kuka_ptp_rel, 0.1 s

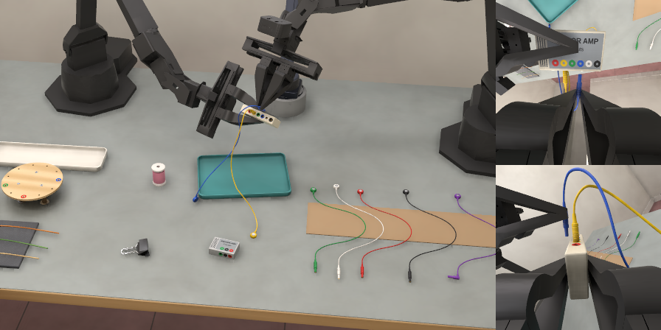R joints 52 16 114 144 39 74, 342 17 189, 28 96 -10, 63 -26 -73, 14. L joints 65 14 80 -36 56 61, 375 26 242, 66 -26 -71, 31 95 -7, 5. Camera 1563 288 1005, -78 -19 -60, -24 97 1

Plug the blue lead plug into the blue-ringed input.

R: PTP_REL {A1 0.00, A2 0.00, A3 0.00, A4 -0.01, A5 0.39, A6 0.00}
R: GRIP(3.8)
L: PTP_REL {A1 0.00, A2 0.00, A3 0.00, A4 -0.38, A5 -0.15, A6 0.66}
L: GRIP(0.0)
